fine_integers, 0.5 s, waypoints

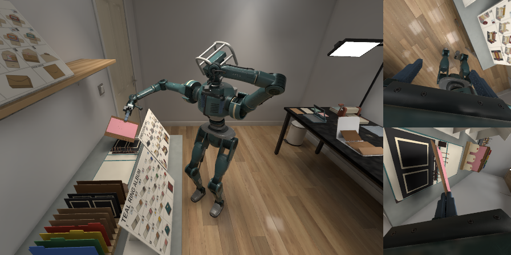R 494 -505 1025, 70 50 -51, 11 63 77, 0. L 313 163 1270, 0 0 -100, 0 -100 0, 110. Base. Camera 1054 663 1649, -66 -57 -50, -66 75 2
49392,-50471,102543,5440,22117,9821,44,31260,16308,126958,31405,27,9,11000,0,0,0

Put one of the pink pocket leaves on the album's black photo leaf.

49081,-50511,97098,8773,21122,14327,35,31260,16317,126956,31406,28,3,11000,21,18,2
